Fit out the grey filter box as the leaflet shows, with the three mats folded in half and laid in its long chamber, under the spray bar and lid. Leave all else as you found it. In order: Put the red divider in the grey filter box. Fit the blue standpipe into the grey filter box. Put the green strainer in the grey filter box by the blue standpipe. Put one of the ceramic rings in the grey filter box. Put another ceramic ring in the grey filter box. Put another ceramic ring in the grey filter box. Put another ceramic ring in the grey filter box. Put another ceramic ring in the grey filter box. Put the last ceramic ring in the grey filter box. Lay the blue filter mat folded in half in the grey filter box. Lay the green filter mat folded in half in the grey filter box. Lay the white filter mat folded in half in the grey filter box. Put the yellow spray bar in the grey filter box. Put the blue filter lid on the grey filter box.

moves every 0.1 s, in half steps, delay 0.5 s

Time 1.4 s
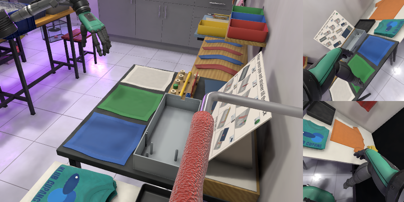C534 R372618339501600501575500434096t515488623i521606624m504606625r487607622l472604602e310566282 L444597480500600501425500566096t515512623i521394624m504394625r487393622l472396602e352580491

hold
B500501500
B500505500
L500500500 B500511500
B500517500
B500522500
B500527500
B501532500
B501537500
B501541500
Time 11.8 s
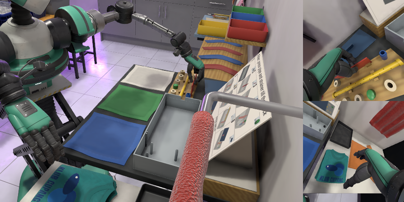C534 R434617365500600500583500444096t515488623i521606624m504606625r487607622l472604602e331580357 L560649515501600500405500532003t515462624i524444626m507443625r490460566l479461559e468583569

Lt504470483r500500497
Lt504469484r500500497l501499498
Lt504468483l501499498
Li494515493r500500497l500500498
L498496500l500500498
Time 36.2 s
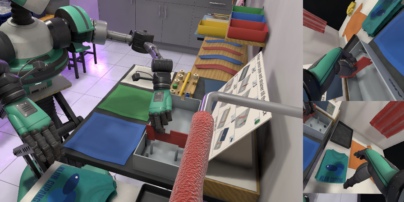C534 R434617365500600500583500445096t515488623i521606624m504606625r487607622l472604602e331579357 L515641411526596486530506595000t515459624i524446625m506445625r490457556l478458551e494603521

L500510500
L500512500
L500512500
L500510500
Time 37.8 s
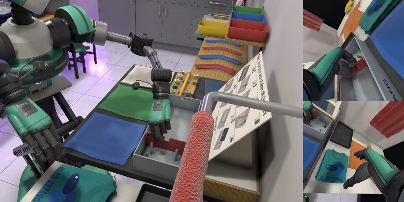C534 R434617365500600500583500445096t515488623i521606624m504606625r487607622l472604602e331579357 L515650411526595486530506595000t515460624i524446625m506445625r490457556l478458551e493607521

hold
Lt501487495i498507497m500505497
Lt500495498i499503499m500502499
Lt500501500i500499500m500499500
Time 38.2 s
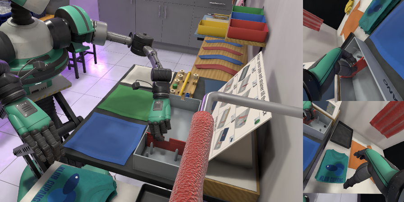C534 R434617365500600500583500445096t515488623i521606624m504606625r487607622l472604602e331579357 L515650411526596486530506595000t515460624i523446625m506445625r490457556l478458551e493607521

hold
Lt500502500i500498500m500498500
Lt500502500i500498500m500498500
Lt501505500i500496500m500496500
Lt501506500i500495500m500496500r500501502l500501501
Lr500502506l501502505
Lm500498500r500502504l500501504
Li500499500r500502506l501501506
Lr500501505
Lr500500505l501501504
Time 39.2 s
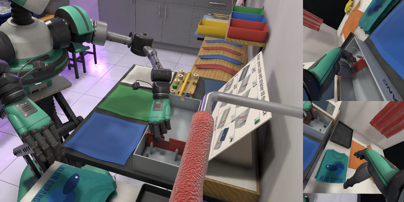C534 R434617365500600500583500445096t515488623i521606624m504606625r487607622l472604602e331579357 L515650411526596486530506595007t515464624i524442625m506441625r490457556l478458551e493607521

Lr500500502
Lr500500501
hold
hold
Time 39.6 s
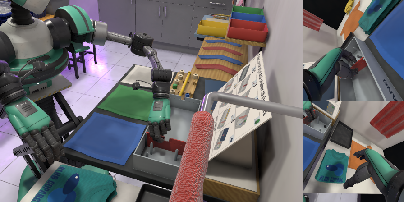C534 R434617365500600500583500445096t515488623i521606624m504606625r487607622l472604602e331579357 L515650411526596486530506595015t515468624i524438625m506438625r490460562l478460557e493607521

L500478500
L500456502
L502444502500492502500
L504450502499484506500
L506464503501474508500
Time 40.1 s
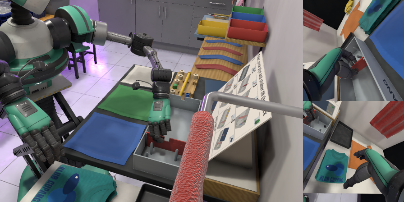C534 R434617365500600500583500445096t515488623i521606624m504606625r487607622l472604602e331579357 L515650411526596486530506595015t515468624i524438625m506438625r490460566l479461560e493607521

L508478503501468508500
L508486505501464510500
L508488505501464510500
L508488505501464510500
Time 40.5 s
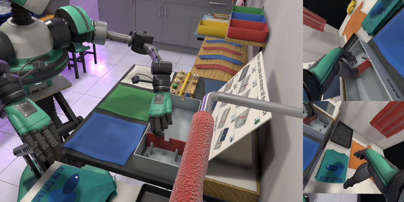C534 R434617365500600500583500445096t515488623i521606624m504606625r487607622l472604602e331579357 L515642412525596486527506596015t515468624i524438625m506438625r490460566l479461560e494605522

L508488505503464508500
L508486505501464510500
L508486503501464510500
L508488505501464510500e503488490
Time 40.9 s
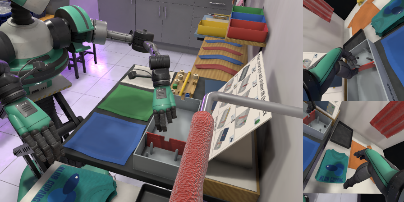C534 R434617365500600500583500445096t515488623i521606624m504606625r487607622l472604602e331579357 L516638413521597492504507600015t515468624i524438625m506438625r490460566l479461560e494603522

L508488505503466508500
L509488507501466508500
L510488505501464510500
L510486505501464510500
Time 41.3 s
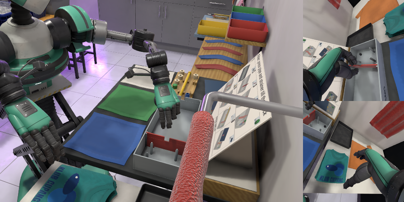C534 R434617365500600500583500445096t515488623i521606624m504606625r487607622l472604602e331579357 L518635414515599498478505597015t515468624i524438625m506438625r490460566l479461560e495602521

L508486505503464510500
L507488507503464510500
L510488505501464508500
L510488505501466508500
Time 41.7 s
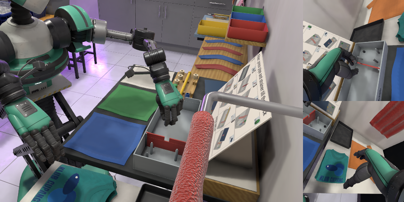C534 R433617365500600500583500445096t515488623i521606624m504606625r487607622l472604602e331579358 L519633415509600502454502589015t515468624i524438625m506438625r490460566l479461560e495600519

L507488507501466508500
L506490505501472508500
L506492505501480506500
L504496502502490504500
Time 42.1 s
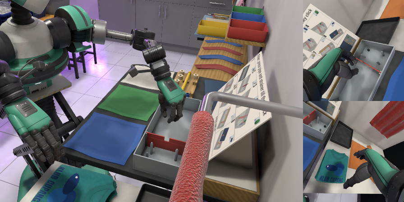C534 R434617365500600500583500445096t515488623i521606624m504606625r487607622l472604602e331579358 L521630416500600504431497572015t515468624i524438625m506438625r490460566l479461560e496599515

hold
hold
hold
L506500521498498498500t500506500i500494500m501494500
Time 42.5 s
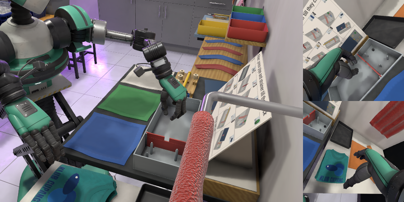C534 R434617365500600500583500445096t515488623i521606624m504606625r487607622l472604602e331579358 L522628417494600504419492558015t515468624i524438625m506438625r490460566l479461560e496599512

L514500544497494494500t500509500i500491500m501491500
L523502571497492492500t500508500m500492500e495494574
L530504587495492489500e489488591
L533504598495490489500
L532504600493490489500
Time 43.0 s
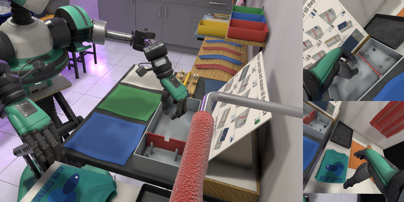C534 R434617365500600500583500445096t515488623i521606624m504606625r487607622l472604602e331579358 L522628417492600505417491556016t515468624i524438625m506438625r490460566l479461560e496598512

L532504600493490489500
L534504600495490487500
L532504600495490487500
L533504598493490489500
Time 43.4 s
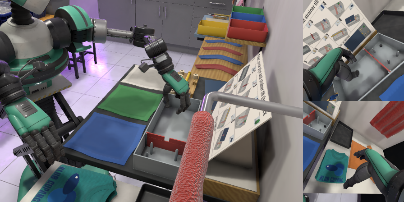C534 R434617365500600500583500445096t515488623i521606624m504606625r487607622l472604602e331579357 L528629432499600501414499551033t515477624i524429625m506429625r490460566l479461560e494597530

L533506598493490489500
L533508596495490489500
L533522592495490489500
L532536584495492489500
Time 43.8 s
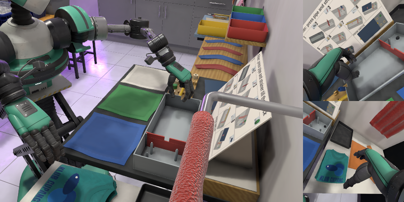C534 R434617365500600500583500445096t515488623i521606624m504606625r487607622l472604602e331579357 L535630452508600497411508545033t515477624i524429625m506429625r490460566l479461560e486593549

L531554575497492492500
L531564567497492492500
L525558555499494494500
L518542540499496494500
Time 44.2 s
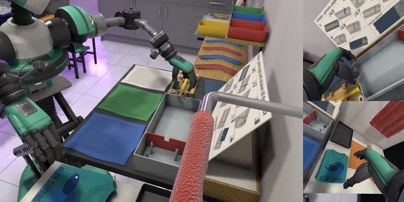C534 R434617365500600500583500445096t515488623i521606624m504606625r487607622l472604602e331579357 L542631472516599493409517538033t515477624i524429625m506429625r490460566l479461560e474585563

L510522521
L503508508
hold
hold
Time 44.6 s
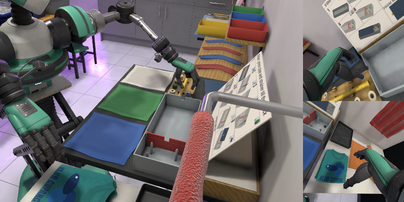C534 R433617365500600500583500445096t515488623i521606624m504606625r487607622l472604602e331579357 L548640485522597492408523533033t515477624i524429625m506429625r490460566l479461560e469582567

hold
L498504500
L496512502
L494520501
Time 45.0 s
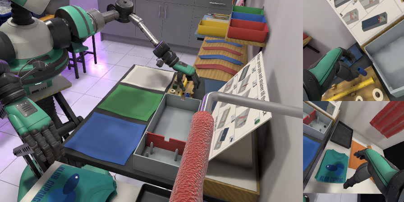C534 R434617365500600500583500445096t515488623i521606624m504606625r487607622l472604602e331579357 L551646491524597491409526531033t515477624i524429625m506429625r490460566l479461560e468581568

L492524501
L494528501
L498528502
L500524500
L500516500
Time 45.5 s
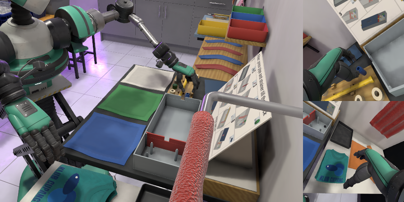C534 R434617365500600500583500445096t515488623i521606624m504606625r487607622l472604602e331579357 L550648491524597492409526531033t515477624i524429625m506429625r490460566l479461560e468581568

L500508500
hold
hold
L498504500t500498500i500502500m500502500
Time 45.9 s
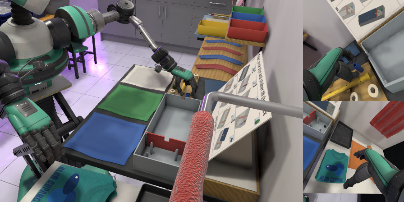C534 R434617365500600500583500445096t515488623i521606624m504606625r487607622l472604602e331579357 L549653491524597492409526531033t515477624i524429625m506429625r490460566l479461560e469582568

L498506500t500497500i500501500m500501500
L498506500t500492498i500503499m500503499r500500498l500500498
Lt500499500i500501500m500501500r500500501l500499500
Lt500495499i500503499m500503499r500500499l500500499
Lt500503501i500500501m500501501r500500501l500500501
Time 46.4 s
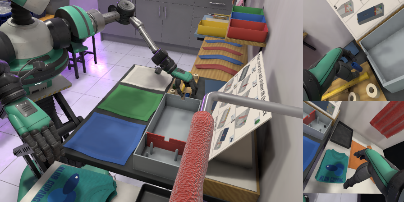C534 R434617365500600500583500445096t515488623i521606624m504606625r487607622l472604602e331579357 L549655491524597492409526531033t515477624i524429625m506429625r490460566l479461560e469583567

Lt500498500i500501500m500501500
Lt500503501i500499501m500499501
Lt500500501i500502500m500502500
Lt500497500i500504500m500504500
